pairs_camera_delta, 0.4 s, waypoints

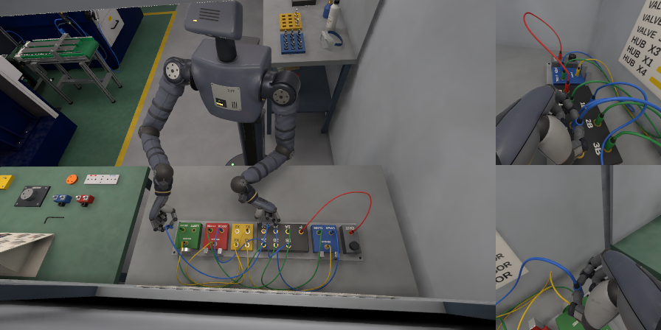R -306 249 873, 50 82 28, -78 57 -25, 2, tips 18 34 107, 18 57 108, 6 45 63, -10 43 56, -22 42 51. L 89 263 928, 11 97 21, -99 10 8, 2, tips 17 -34 106, 18 -57 108, 7 -45 62, -11 -44 55, -23 -42 51. Base. Camera 1053, -8 -49 -87

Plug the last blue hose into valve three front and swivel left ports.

R: position x=+0 y=+0 z=+0 grip=-1 thumb thumb_x=+1 thumb_y=+9 thumb_z=-4 index index_x=+2 index_y=-9 index_z=-5 middle middle_x=+0 middle_y=+0 middle_z=+0 ring ring_x=+0 ring_y=+1 ring_z=-1 little little_x=+0 little_y=+0 little_z=+0 | L: position x=-4 y=+4 z=+2 grip=-2 thumb thumb_x=+1 thumb_y=-8 thumb_z=-4 index index_x=+2 index_y=+9 index_z=-6 middle middle_x=+0 middle_y=+0 middle_z=+0 ring ring_x=+0 ring_y=+0 ring_z=-1 little little_x=+1 little_y=+1 little_z=+0 | base forward=+0 left=+0 turn_left=+0.0
